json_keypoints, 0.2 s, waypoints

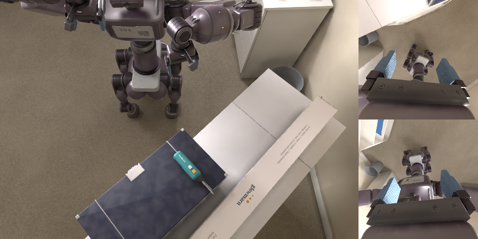R 450 -97 555, 0 0 -100, 0 -100 0, 94. L 544 247 439, 14 7 -99, 25 -97 -3, 94. Camera 1157 241 1306, -41 0 -91, -2 100 0
{"right": {"points": [449.5, -96.9, 674.9, 449.6, -39.9, 554.9, 449.5, -153.9, 554.9]}, "left": {"points": [527.5, 238.2, 557.1, 558.4, 191.5, 436.6, 529.3, 301.7, 440.4]}}

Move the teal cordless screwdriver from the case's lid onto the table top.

{"right": {"points": [449.2, -97.1, 675.1, 449.2, -40.1, 555.2, 449.2, -154.1, 555.1]}, "left": {"points": [575.3, 227.3, 537.8, 616.2, 186.2, 418.3, 577.5, 293.3, 422.5]}}
